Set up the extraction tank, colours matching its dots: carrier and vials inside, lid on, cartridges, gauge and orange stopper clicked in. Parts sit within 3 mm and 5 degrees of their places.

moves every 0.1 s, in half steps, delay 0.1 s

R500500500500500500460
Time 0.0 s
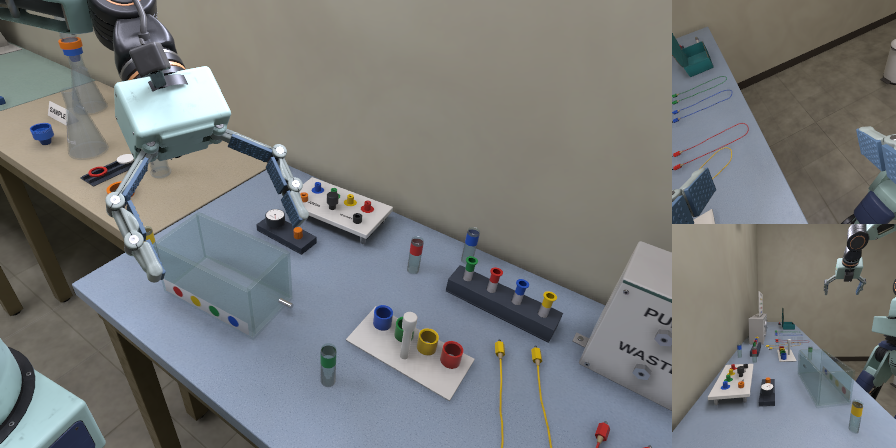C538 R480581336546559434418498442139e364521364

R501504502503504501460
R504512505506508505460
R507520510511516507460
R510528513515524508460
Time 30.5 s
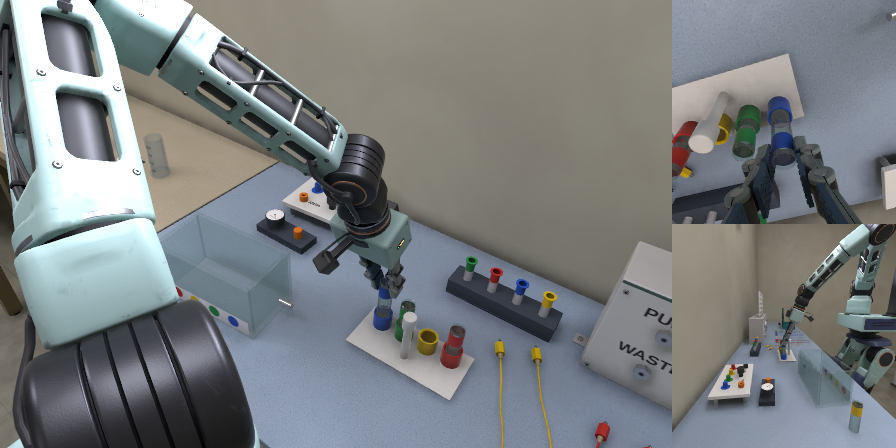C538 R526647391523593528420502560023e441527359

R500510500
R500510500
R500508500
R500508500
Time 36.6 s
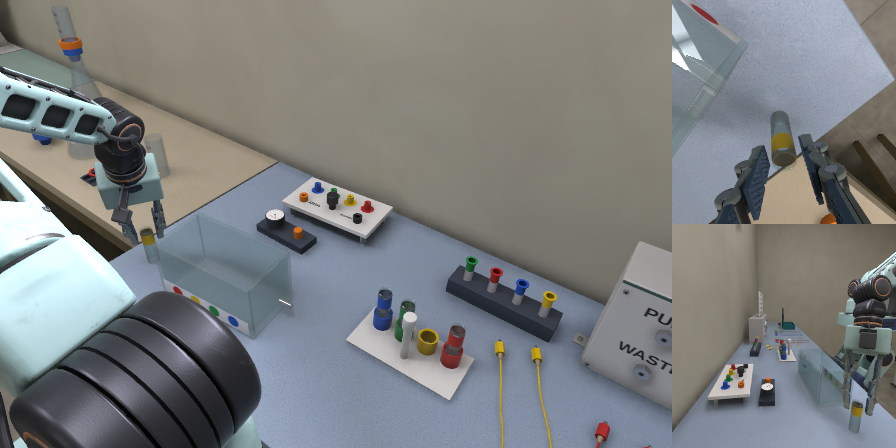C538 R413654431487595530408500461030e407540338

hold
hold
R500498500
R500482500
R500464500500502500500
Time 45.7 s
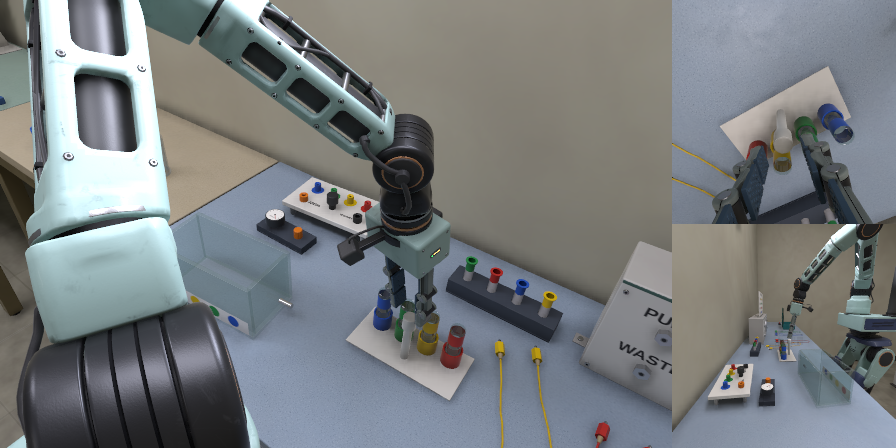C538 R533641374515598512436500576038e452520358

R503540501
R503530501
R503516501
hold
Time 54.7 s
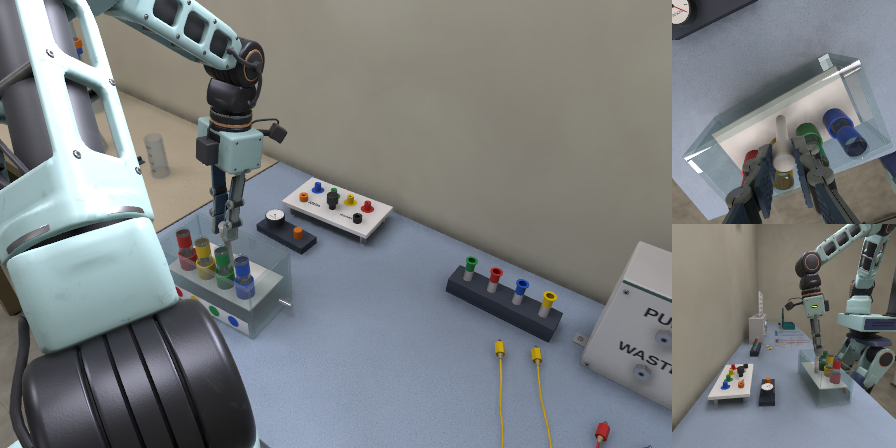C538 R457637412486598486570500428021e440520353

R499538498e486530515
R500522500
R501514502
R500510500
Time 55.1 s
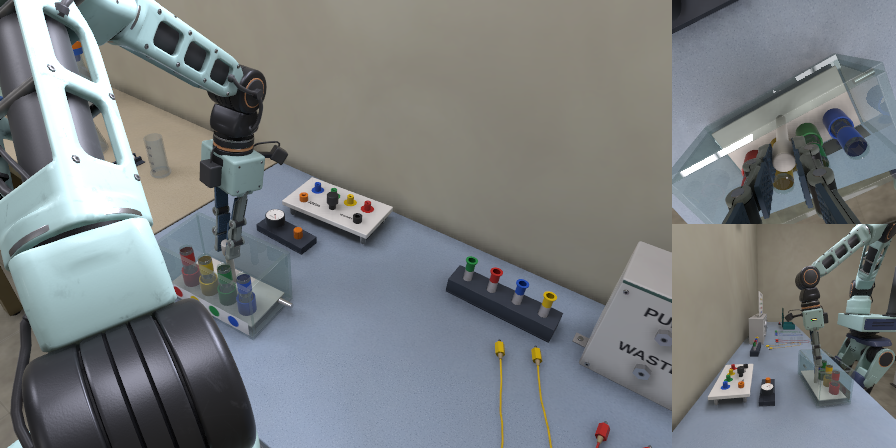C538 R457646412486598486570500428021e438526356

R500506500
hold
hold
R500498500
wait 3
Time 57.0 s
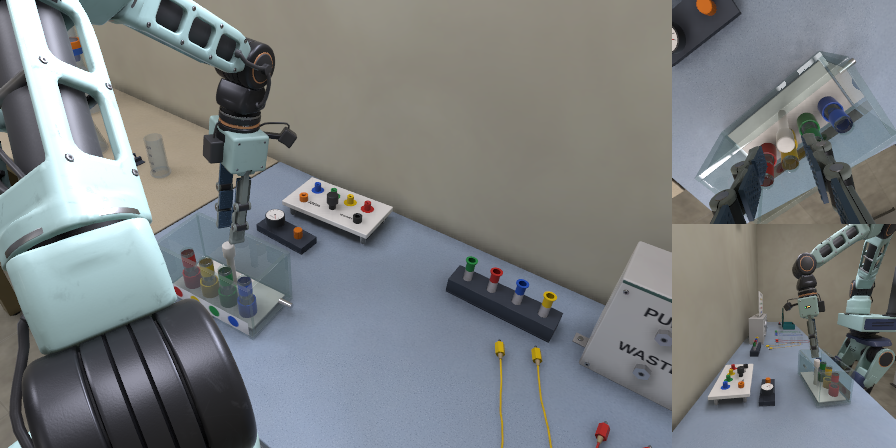C538 R459636415483598489553500415042e439522354

R517490520500538500500
R514492519500536500500
R515494521501536502500
R517496520501538502500
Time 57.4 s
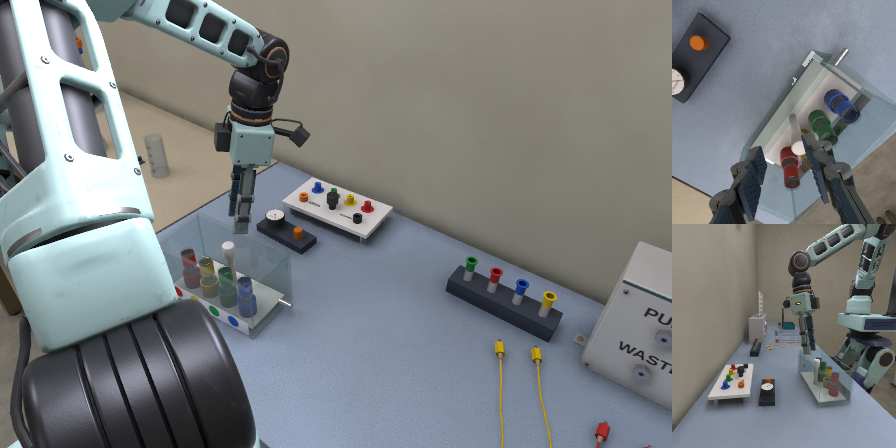C538 R462633419480598494528500404042e440522355

R517496520499538503500
R517496520501538502500
R517498522500538500500
R517498520500538500500
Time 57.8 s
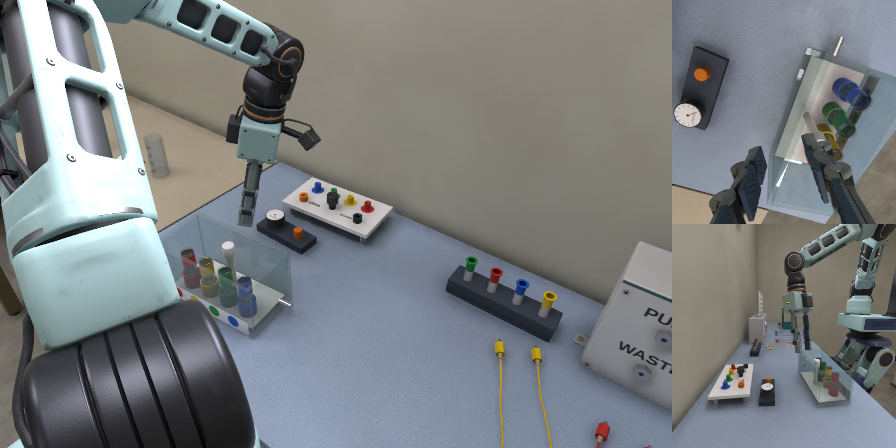C538 R466633423478597500499500400042e441523356

R515498521501536502500
R517498520501538502500
R517498520501538502500
R517500522500538500500
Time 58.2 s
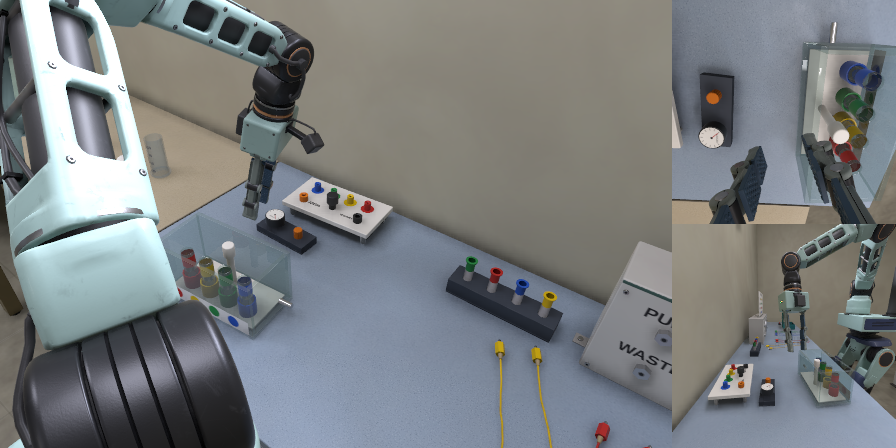C538 R470632428478597506471499404042e442525357

R517500522502536499500
R517500520502536499500
R516500518501538502500
R517500520501538502500
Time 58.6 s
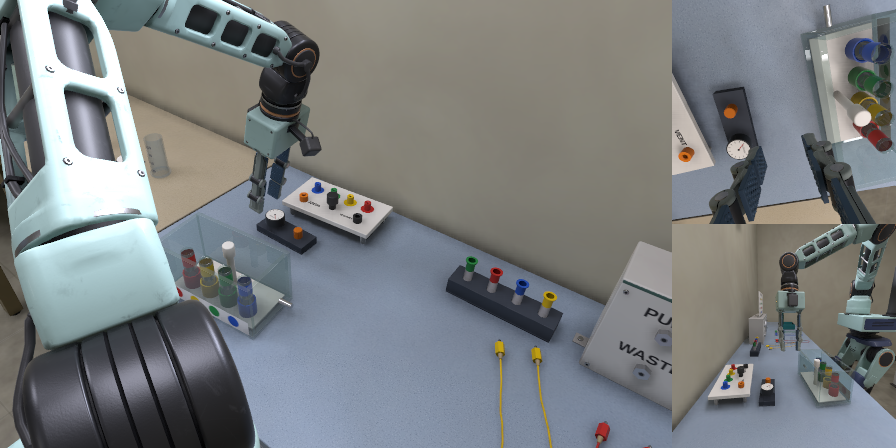C538 R473632432480597513446500416042e441526358

R517500522502536499500
R515500522502536499500
R515500521501538502500
R519502519501538502500
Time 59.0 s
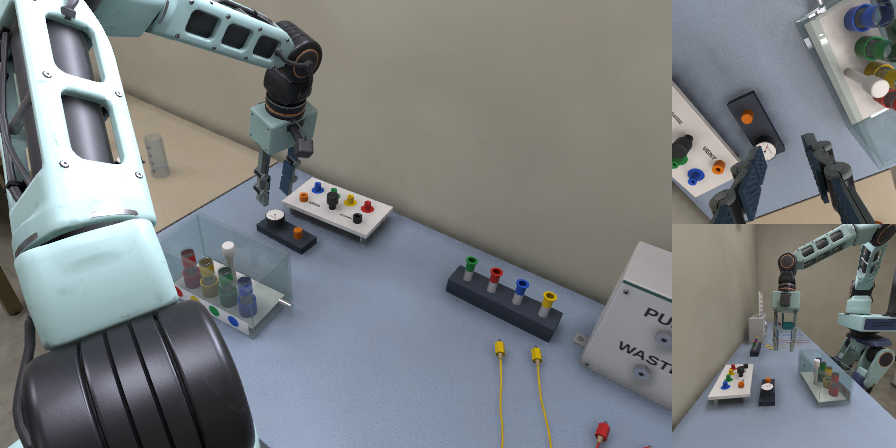C538 R477632437484597518424500435042e440528359

R519502521502538499500
R517500522502538499500
R515500521502536499500
R517502520503536501500
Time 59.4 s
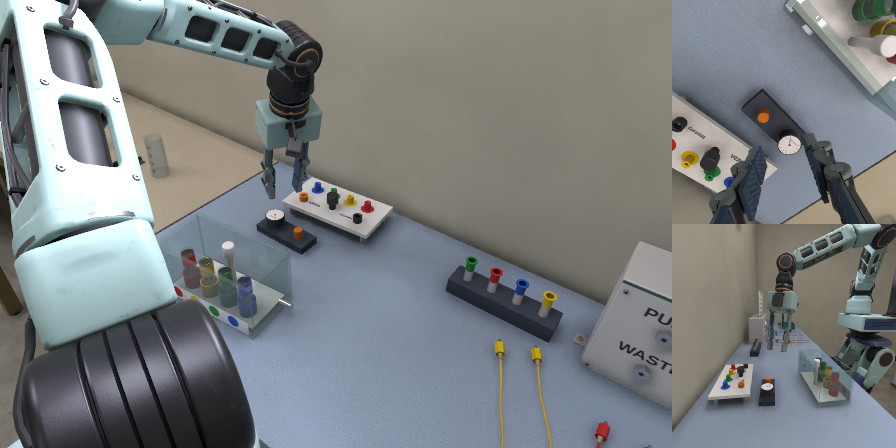C538 R481632441490597523409500459042e439531360

R517502520503538501500
R519502519500538500500
R517502520500536500500
R517502520502536499500
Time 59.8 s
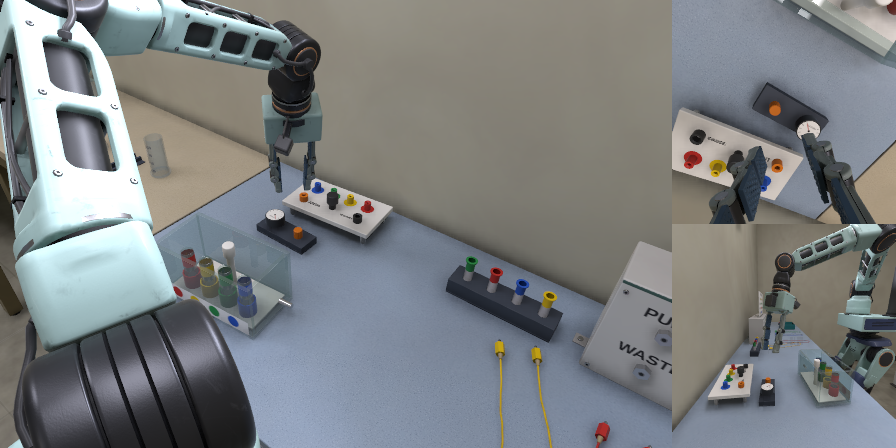C538 R484633446496597525401500485042e437535362

R519502519502538499500
R517502520502538499500
R517504522502538499500
R517504522502538499500
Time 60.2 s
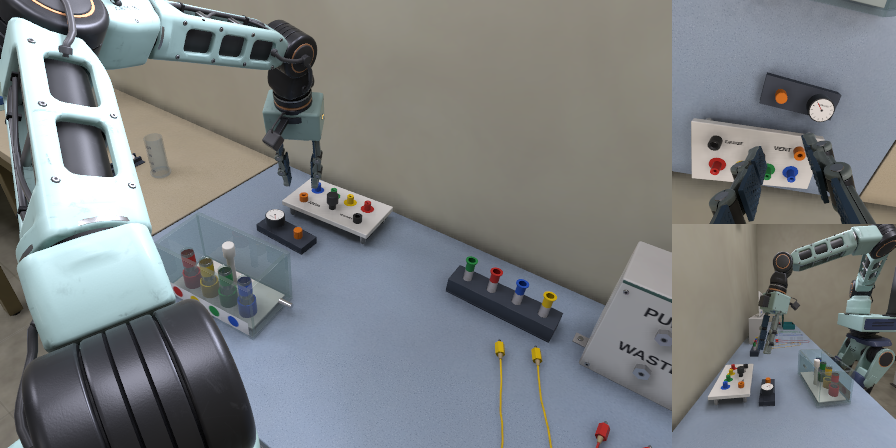C538 R488633450504597526401500514042e436540363

R517504520502538499500
R517504520502538499500
R517504520503536501500
R518506517502536499500e512516511
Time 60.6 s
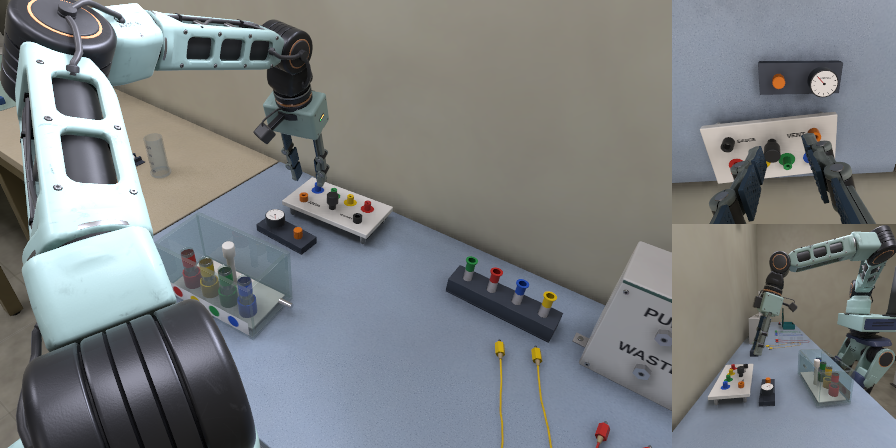C538 R491634455511596524409500541042e436547366

R516506518502536499500e519510513
R515506521502536499500e519516513
R517508520502538499500e521518514
R516508518502538499500e523516514
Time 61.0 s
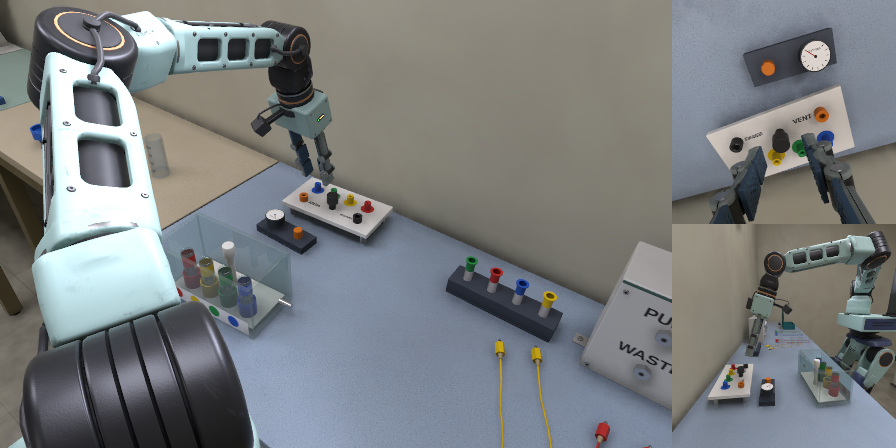C538 R495636459518596521424500564042e440550369

R516510518502538499500e529514514
R516512518502536499500e530520516
R514514517502536499500e528530516
R512516513502536499500e530528516
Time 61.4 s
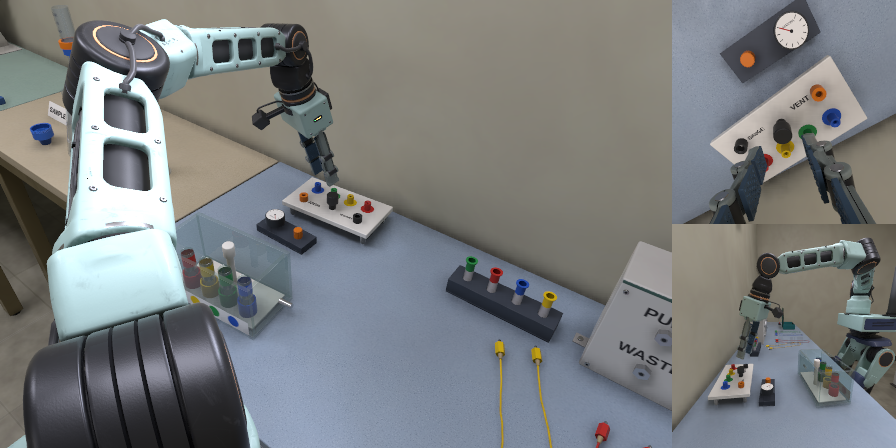C538 R499638462524596516445500583042e446554372

R509518510502532499500e529522514
R506522506503524501500
R505520503501516502500
R503512501500508500500
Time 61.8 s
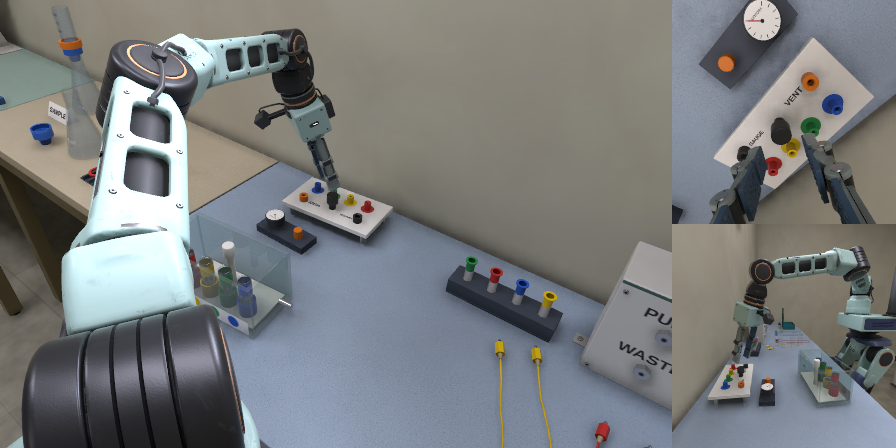C538 R500643464527596511464500593042e452560375

hold
hold
hold
hold
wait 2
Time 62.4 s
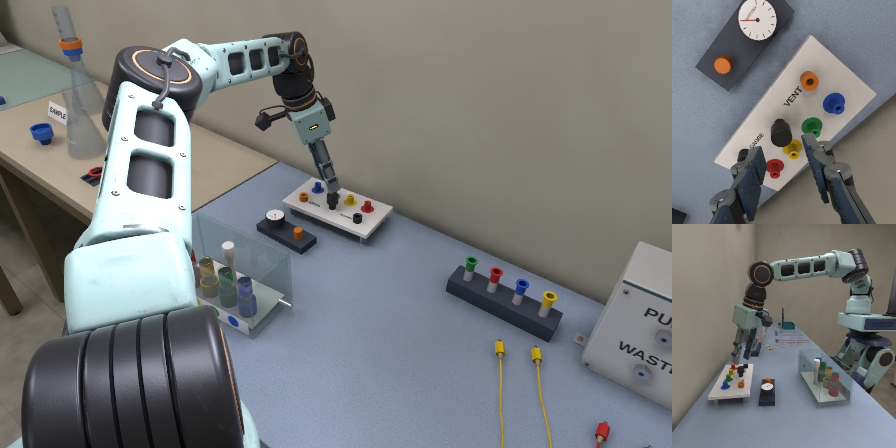C538 R501643464527596510466500594042e453562375

R498500501
hold
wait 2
R504514499
R506530498
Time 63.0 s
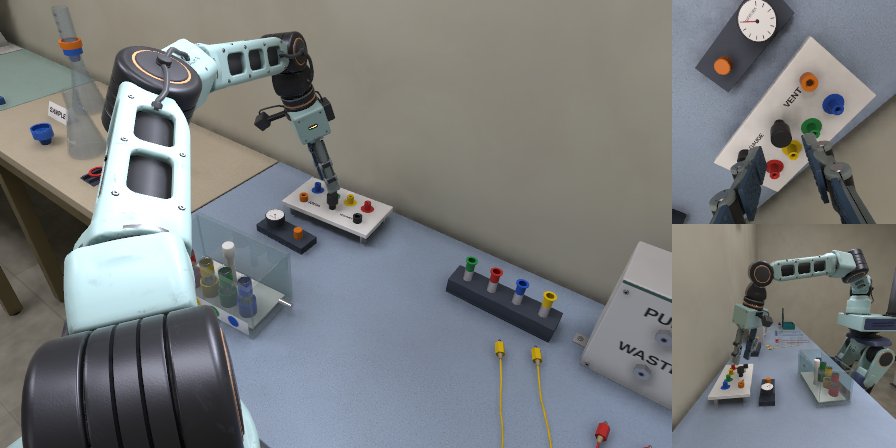C538 R500643464527596510466500594042e453562375

R508542498e508514504
R509544501e513512502
R507536502e514512504
R505526503
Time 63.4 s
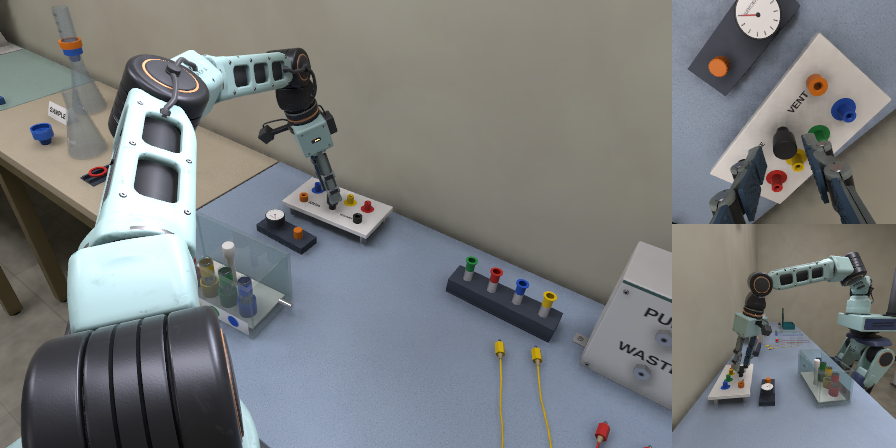C538 R502651464528596510466500594042e454565376

R501514502
R500506500
hold
hold
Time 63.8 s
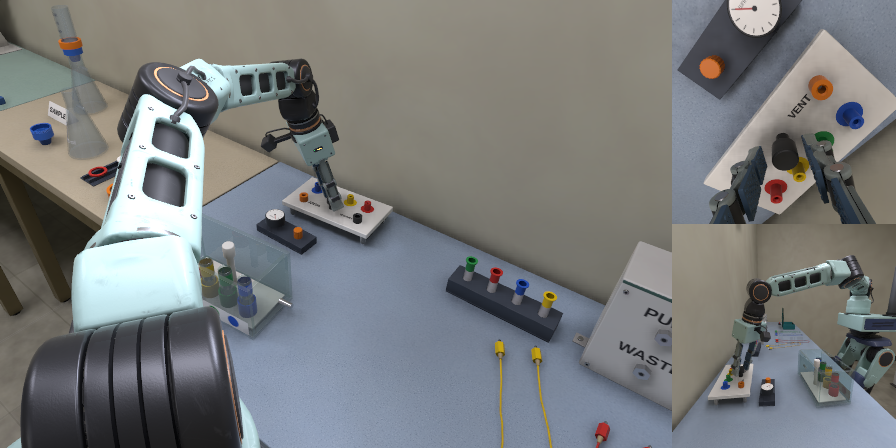C538 R503655464528596510466500594042e456567377

R500498500500500500460
R500500500500500500460
R500500500500500500460
hold
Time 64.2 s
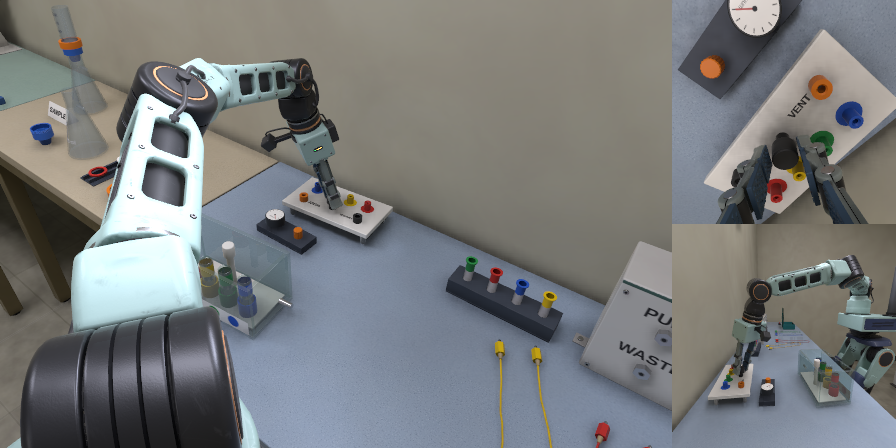C538 R503655464527596510466500594026e456566377

hold
hold
R500498500
R500484500
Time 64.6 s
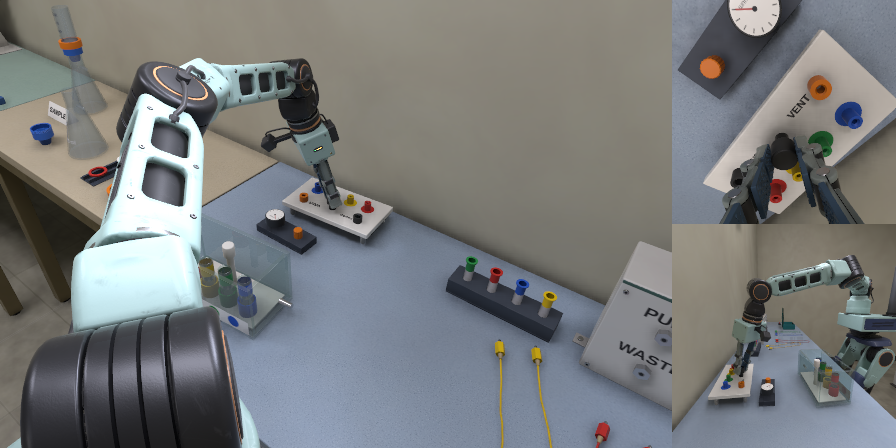C538 R503655464527596510466500594025e456566377

R499468498
R496448495
R490438487500498500500
R481438479500490500500
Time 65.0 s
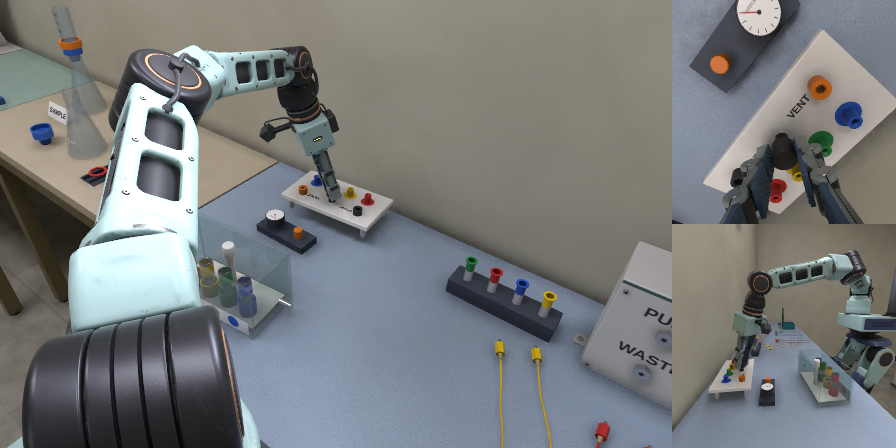C538 R502648464527596510465500594025e454563376

R477448472499480498500
R479464473499472498500
R483474478499466498500
R488480481499464498500
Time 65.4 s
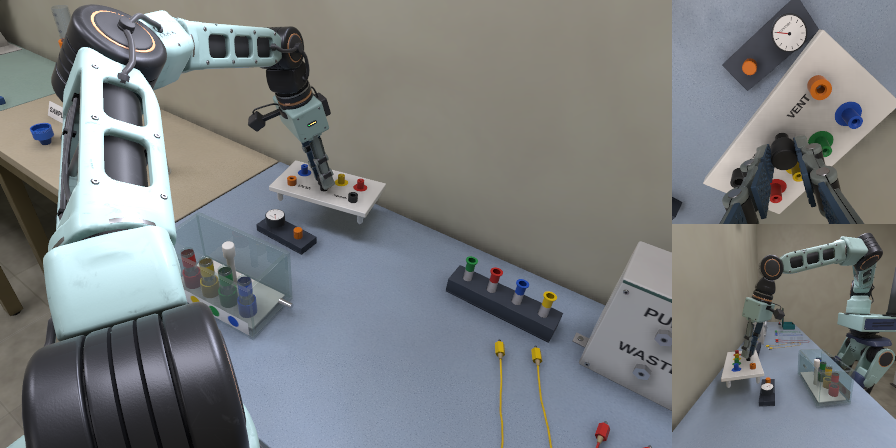C538 R498638458525596515450500587025e445551371

R486480481500464500500
R486480481500464500500
R486480481499464498500
R486480481499464498500
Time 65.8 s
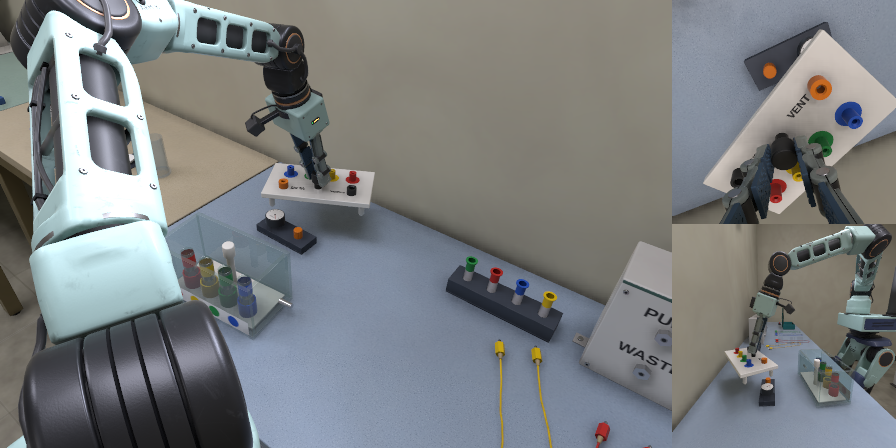C538 R495634454520596521428500570025e442540366

R486478481498464501500
R486478481498464501500
R488480481500464500500
R486482481500464500500e504466480
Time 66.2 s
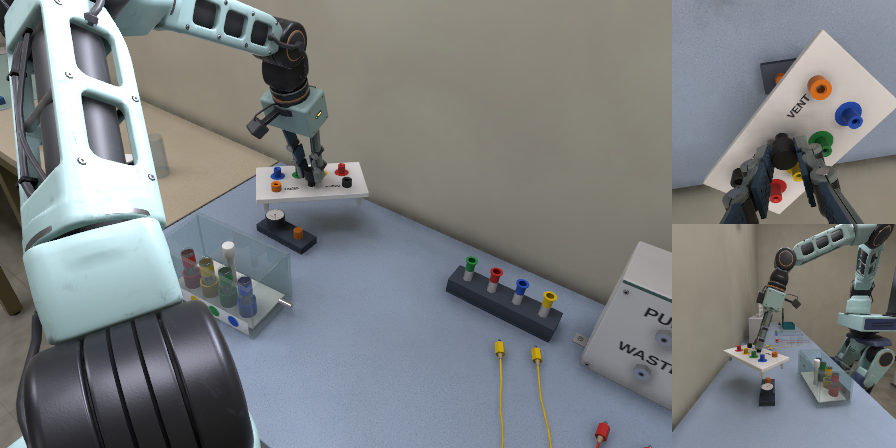C538 R492630451514596526412500547025e443530362

R488480481500464500500e505470482
R486480481500464500500e505472482
R486480481500464500500e501476483
R485482479500464500500e498482486
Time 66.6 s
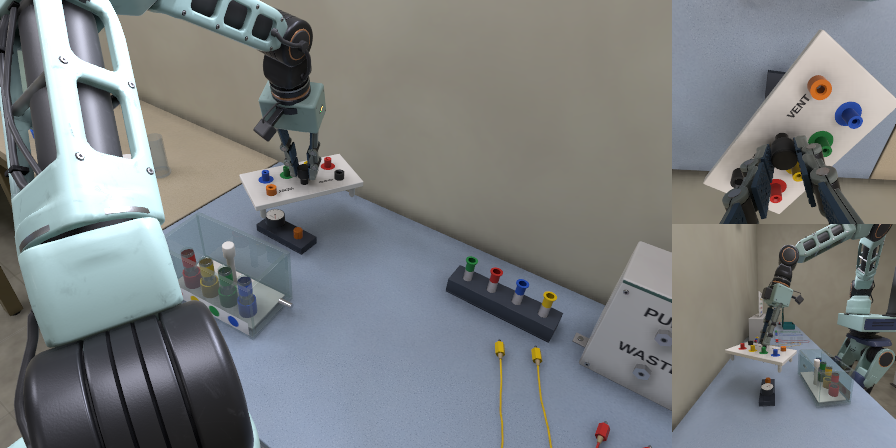C538 R489626447506596529402500521025e445523358

R486482481499464498500e500482487
R486480481499464498500e506478486
R486480481500464500500e507482487
R485484479500462500500e503486489
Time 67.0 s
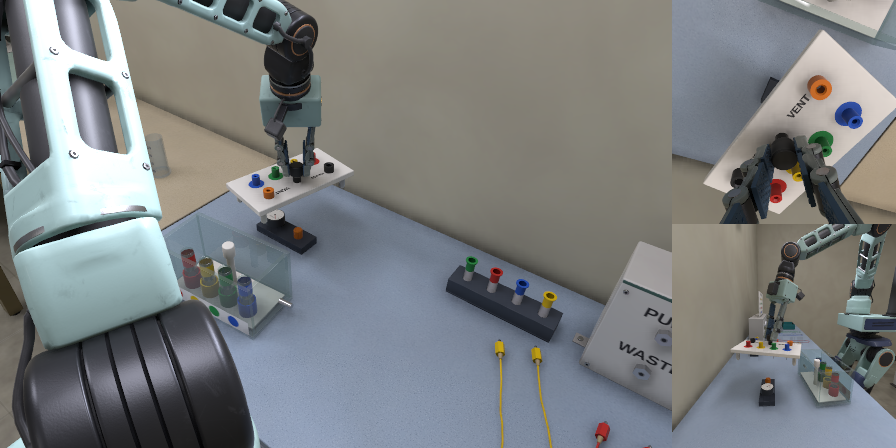C538 R486623443498596529400500494025e445519355

R485484479500464500500e507484489
R483484480500464500500e511480488
R485484478500464500500e508486491
R485484478500464500500e500492494
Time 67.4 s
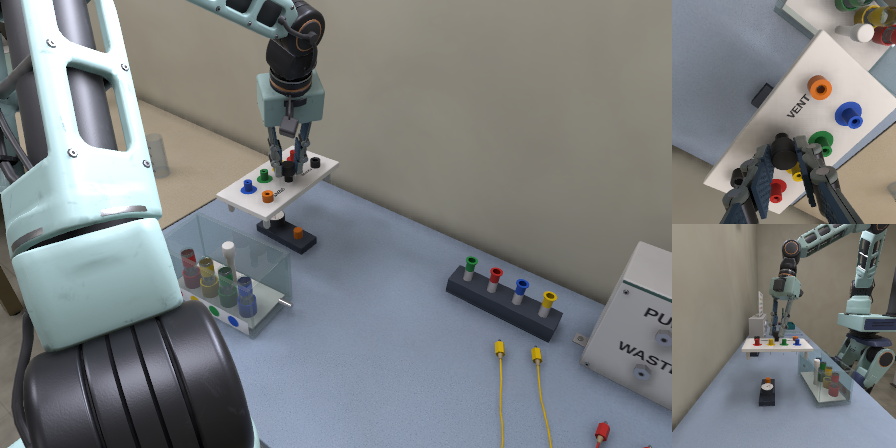C538 R482620438490596527406500466025e446515352

R483486478500464500500e504490492
R483486480500464500500e510486493
R483488480500464500500e512486492
R483490478501464502500e505494494
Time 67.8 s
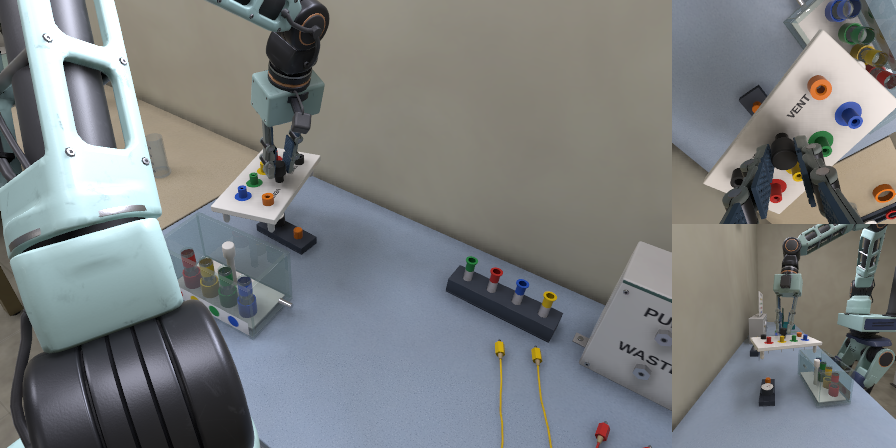C538 R479617434483596524419500441025e447513350

R481490479501464502500e495500497
R481490479500464500500
R481492479499464498500
R480494477500464500500
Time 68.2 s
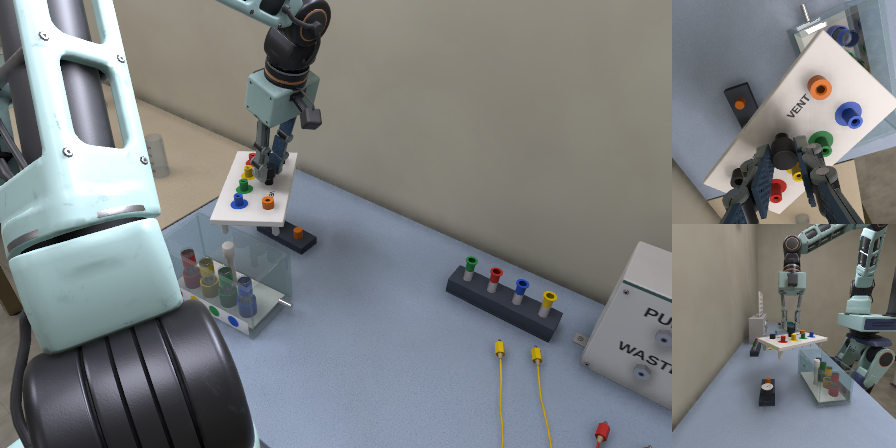C538 R475615429477596518438500421025e447512349

R481494479501464502500e500500500
R481496479499464503500e490508503
R479500479500462500500
R481502479500464500500
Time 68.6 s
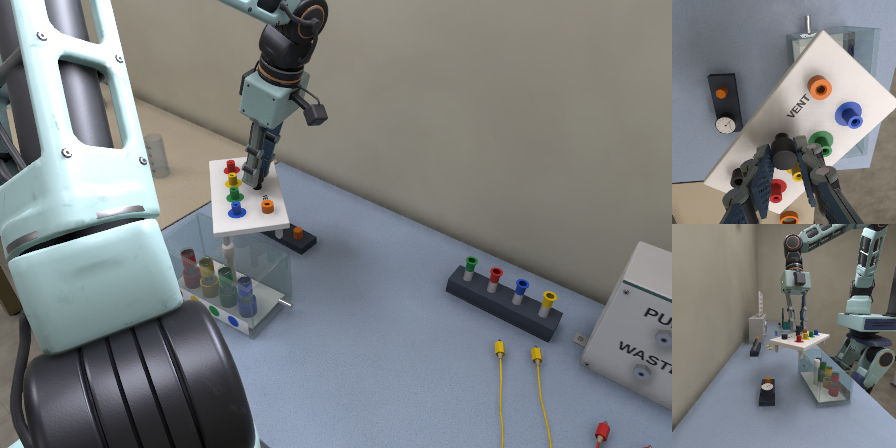C538 R470615425473596511462500407025e447512349

R481502479500464500500
R481502481500464500500e492506502
R479504479500464500500e483512505
R479506479500464500500e487510504
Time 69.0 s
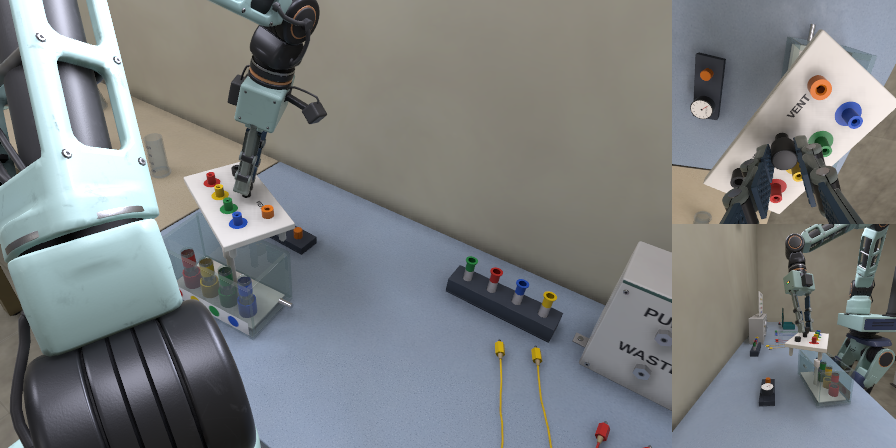C538 R466616420471596503489500401025e446512349

R481504479498464501500
R481504481499464503500
R481506481501464502500
R482506483500468500500
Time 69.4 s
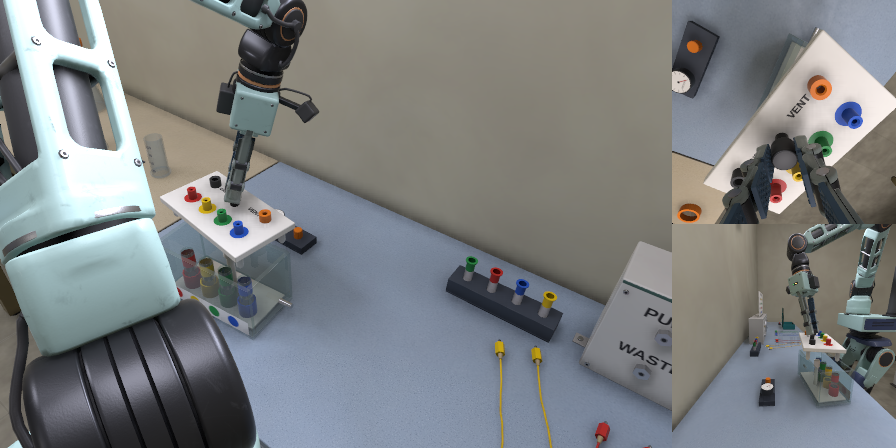C538 R462617416471595495517500401025e444513349

R483506484500472500500
R486512488500480500500
R491518490500488500500
R496514495
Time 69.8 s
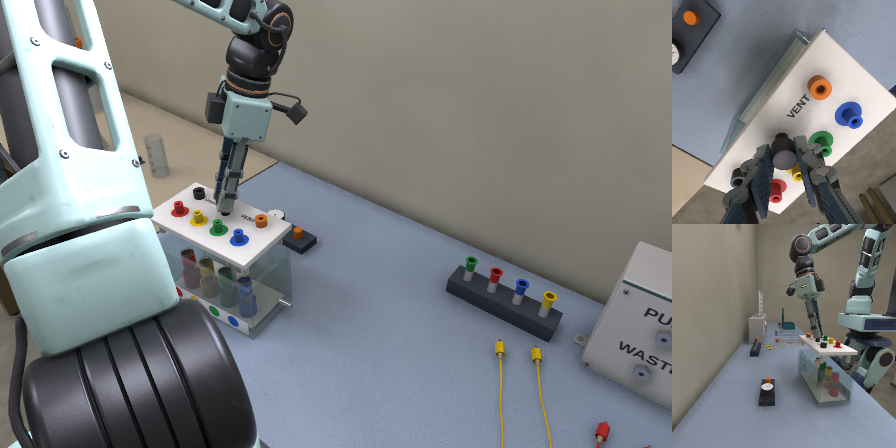C538 R458620413473596490535500406025e443514349

hold
hold
hold
R500498500498500501500
R501500502
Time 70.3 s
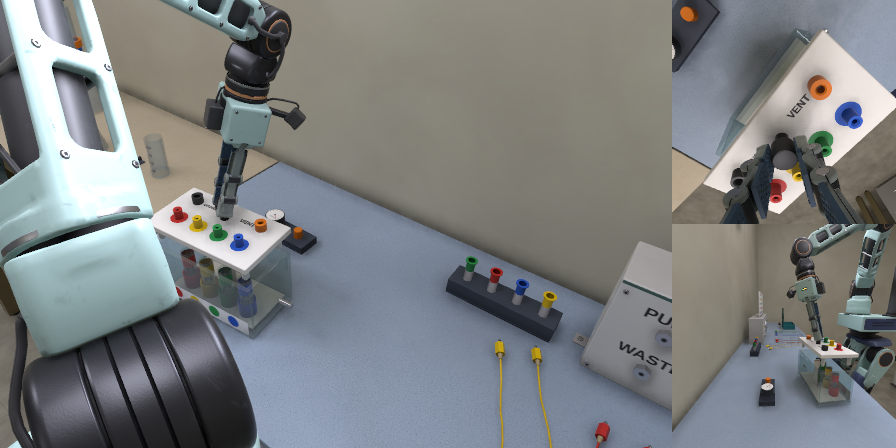C538 R458621412473596490536500407025e442514349

R501506504496500501500
R499508504
R499508503
R500506500
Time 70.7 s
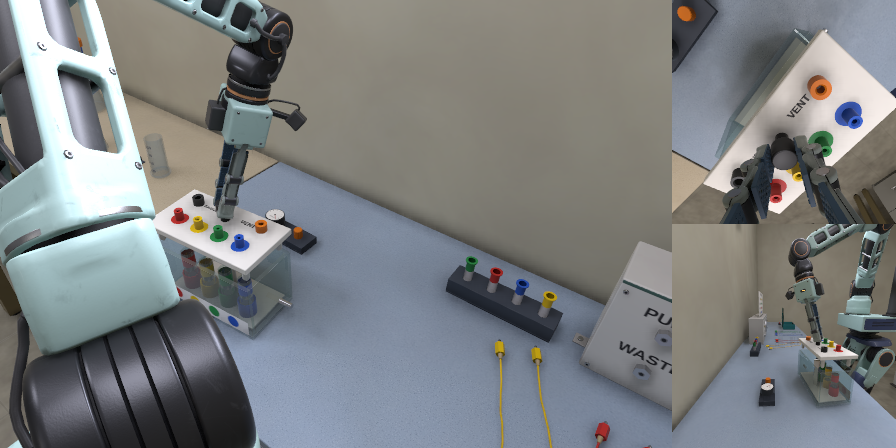C538 R458623413472595488536498407025e443516351

R501506497
R500508500
R500510500
R500510500
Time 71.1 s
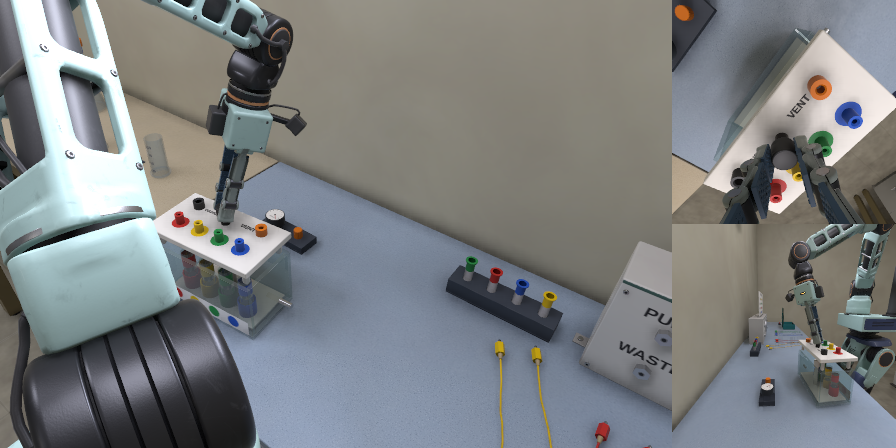C538 R458625413472595488536499407025e443517352

R502508499
R502508499
R500508500498500501500
R499508498
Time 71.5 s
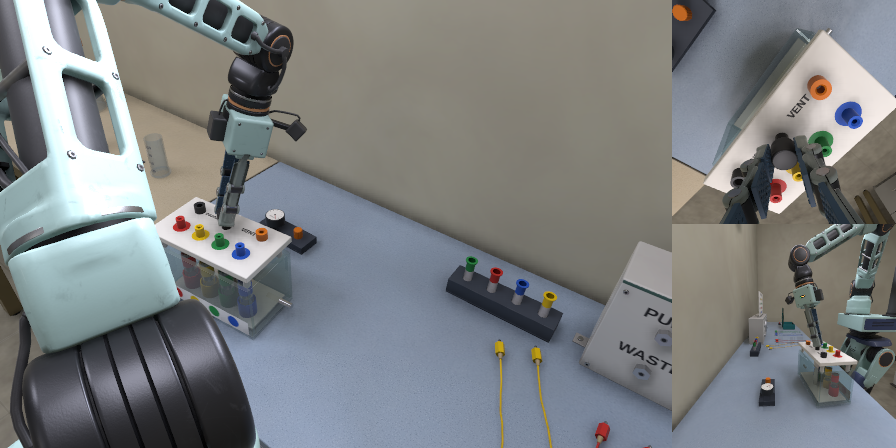C538 R458627413472595488536499407025e442518353

R500508500
R500510500
R500510500e491510505
R499508498e485514505
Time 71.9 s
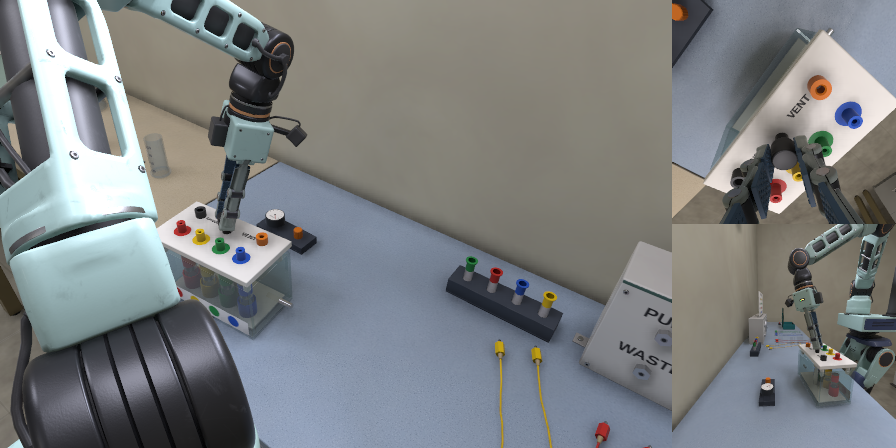C538 R458630413472595487536498407025e442520354

R499508498e487514504
R500508500e493510504
R502508499
hold
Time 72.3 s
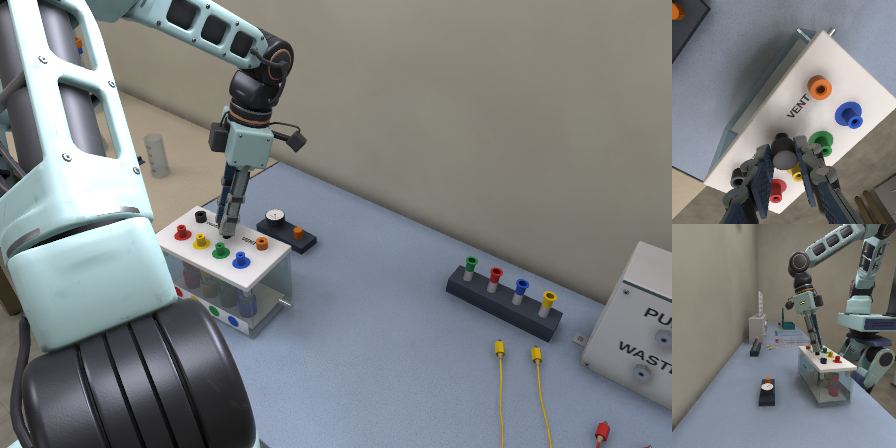C538 R458632413472595487536498407025e440522355

R502502499
hold
hold
R500498500
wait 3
R500500500500500500513
hold
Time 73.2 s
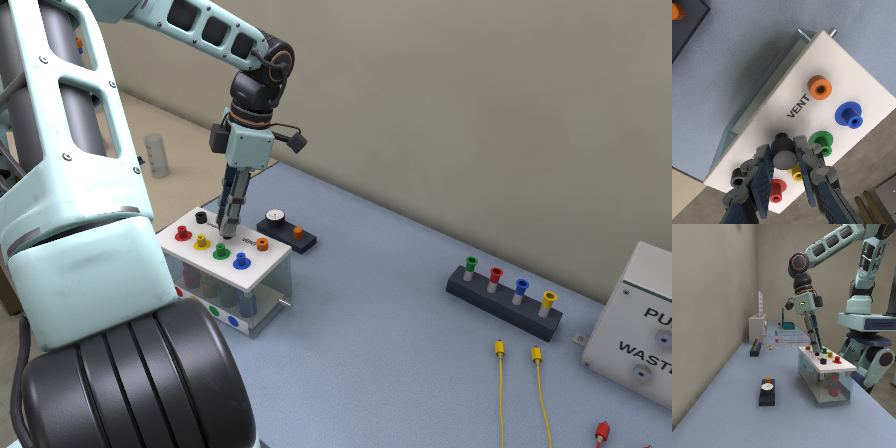C538 R458632413472595487536498407025e440522355

hold
hold
hold
hold
R500492500
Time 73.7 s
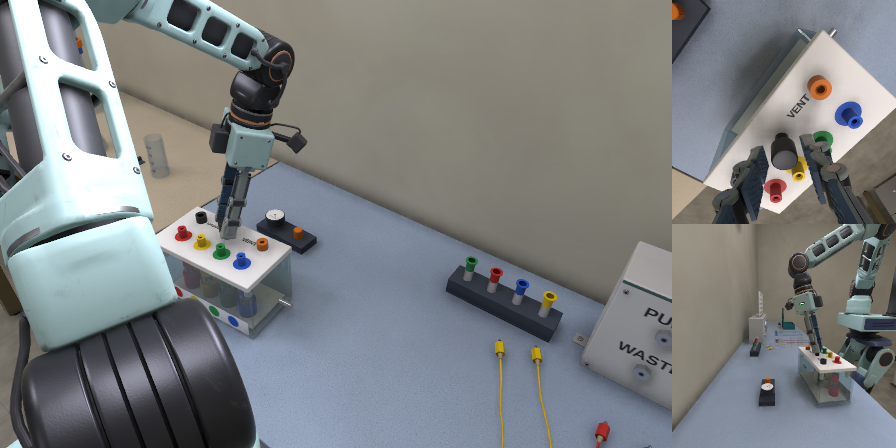C538 R458632413472595487536498407038e440522355

R503474501
R511458503500506500500
R523450501500518500500
R535456499499528503496
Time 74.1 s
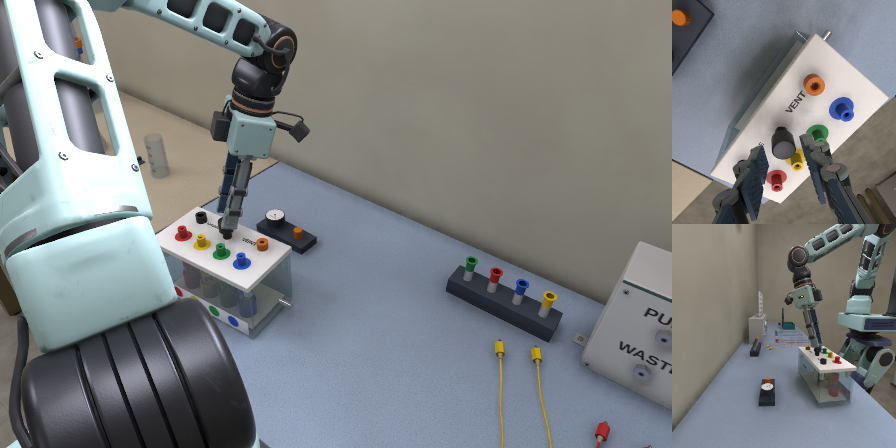C538 R460626413471595489533498405038e440520354

R547472498499534503500
R556486497501536502500
R557494495500536500500
R557496495500536500500
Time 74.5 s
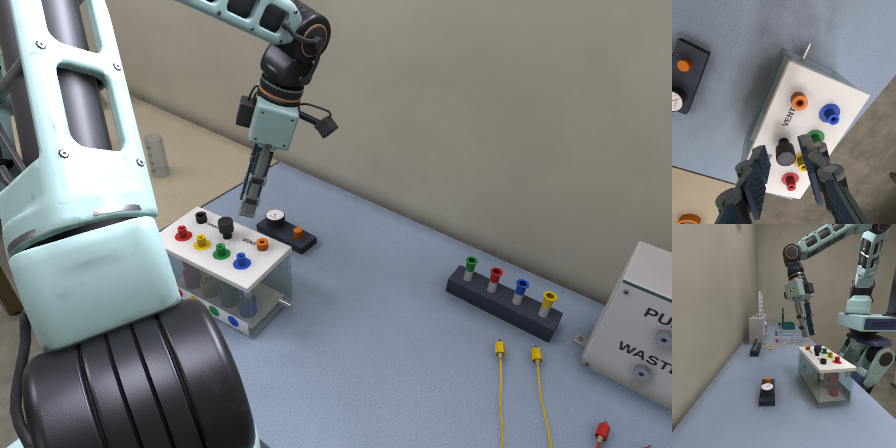C538 R470620413468595496508499400034e445516352

R557500495500536500500
R559504494500536500500
R557504495500536500500
R557506495500536500500
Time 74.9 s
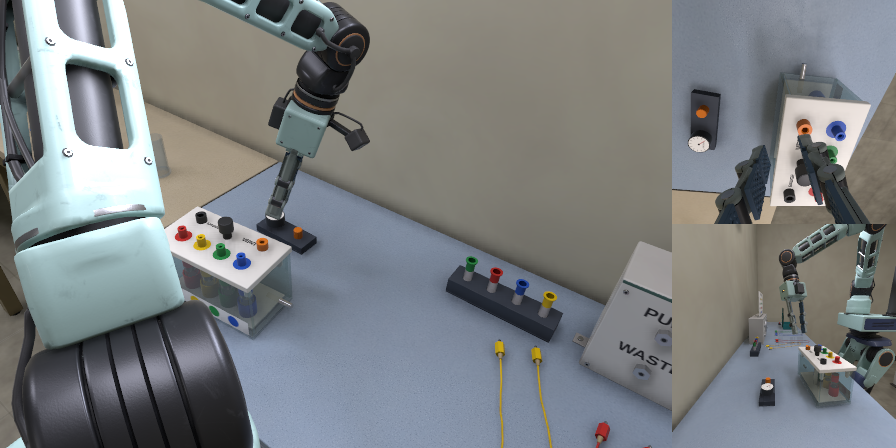C538 R483620412468595505481499402034e449515353

R559506494500536500500
R559508494500538500500
R557508495500538500500
R556508493500536500500
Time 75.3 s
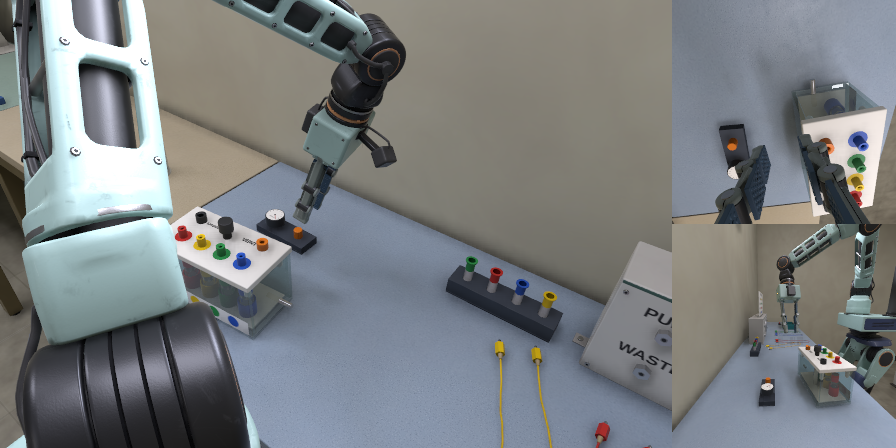C538 R495622411470595514454499411034e453515355

R557506495502536499500
R557508495502536499500
R557508495500536500500
R559508494500536500500
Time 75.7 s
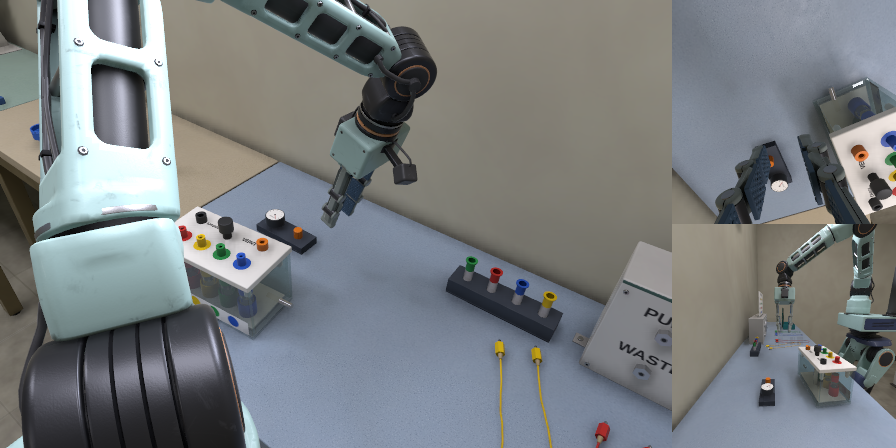C538 R508624410475594522432499427034e457516356

R558508492500536500500
R556508493502536499500
R557510495502538499500
R559510494500538500500
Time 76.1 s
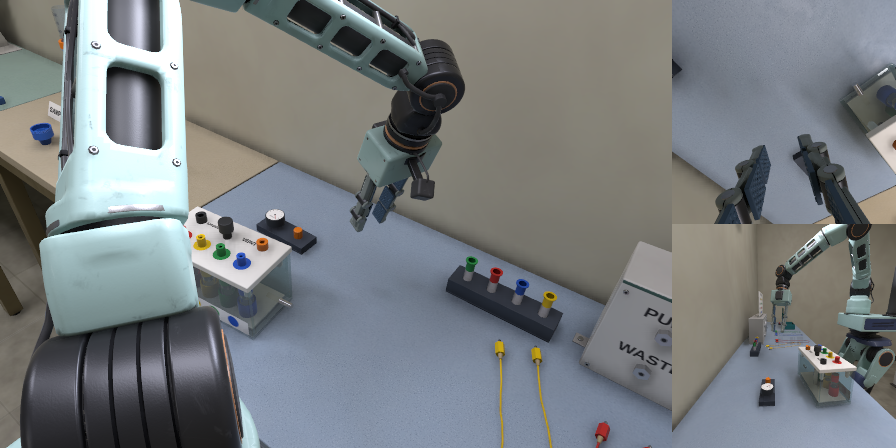C538 R520625408482594528414499448034e461518359

R559508494500536500500
R559506494502536499500
R558508492502538499500
R558510492499538498500
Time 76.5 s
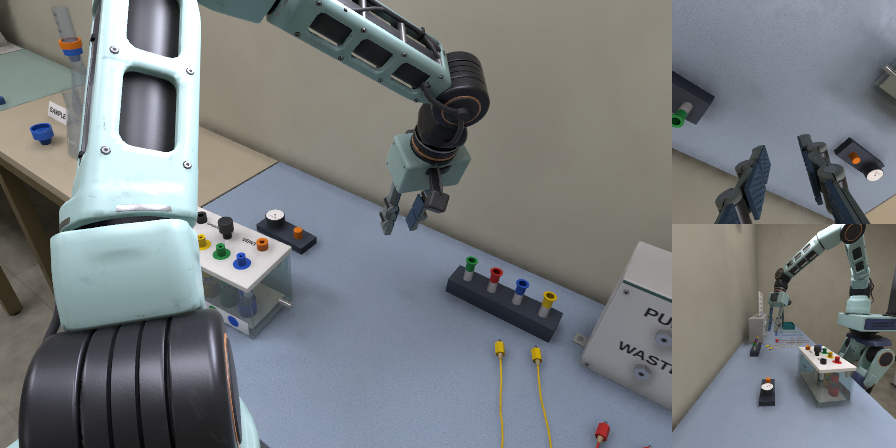C538 R533627407490594533404499474034e465520361

R557510495499536498500
R557510495502536499500
R557510495502536499500
R557510495502536499500
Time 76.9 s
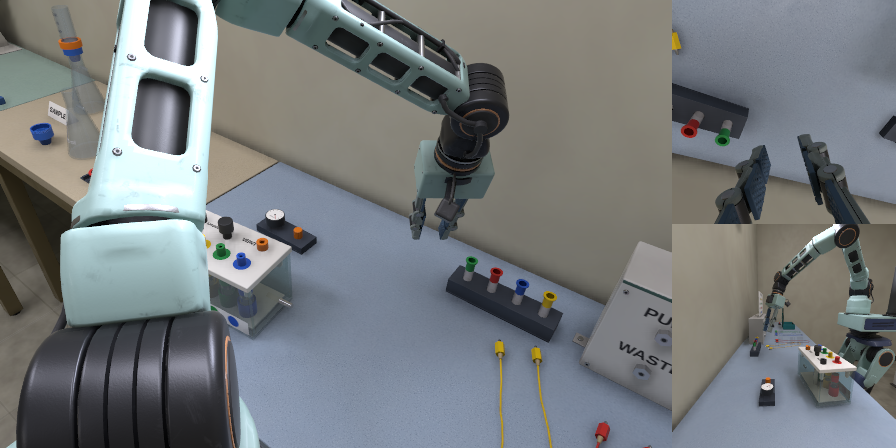C538 R546629406499594535400499501034e469524364

R556512493499536498500
R559514494501538497500
R557514495501536497500
R555516493502536499500
